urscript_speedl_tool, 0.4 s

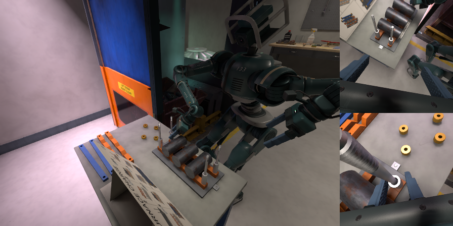R -1 572 695, -63 77 3, 6 0 100, 36. L 342 346 418, -48 83 28, 51 0 86, 110. Base. Camera 1369, -1 52 85, 100 2 0

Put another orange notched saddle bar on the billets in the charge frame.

speedl(in_tool([0.002, -0.001, -0.063, 0.00, 0.00, 0.00]), a=5) # right
rq_move(172) # right
speedl(in_tool([0.000, 0.000, 0.000, 0.00, 0.00, 0.00]), a=5) # left
rq_move(0) # left
set_base([0.000, 0.000, 0.000])
